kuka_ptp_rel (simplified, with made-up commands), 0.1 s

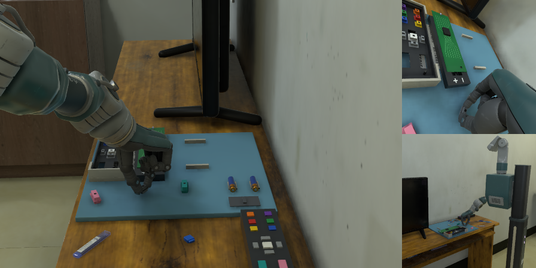R joints 63 65 -104 120 21 -33 55, 426 -142 33, 5 4 -100, 82 57 6, 2, tips 15 34 124, 16 58 125, 6 44 69, -9 40 61, -21 40 55. Torso joints 626. Base. Camera 253 -1047 516, 27 88 -39, 95 -30 -1

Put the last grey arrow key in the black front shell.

PTP_REL {A1 0.45, A2 0.17, A3 -0.07, A4 0.33, A5 0.55, A6 -0.20, A7 -0.30}
GRIP(0.0)
